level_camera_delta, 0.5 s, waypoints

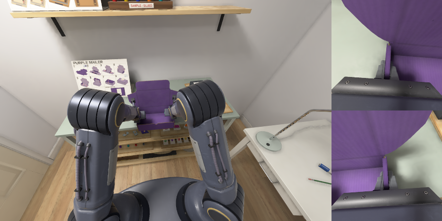R 41 602 529, -6 80 60, 99 0 10, 10. L -187 606 501, -6 81 58, 99 0 10, 9. Base. Camera 1471, 0 73 68, 100 0 0

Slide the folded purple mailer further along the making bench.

R498524497499500500499 L500504500503501500499 B500500500
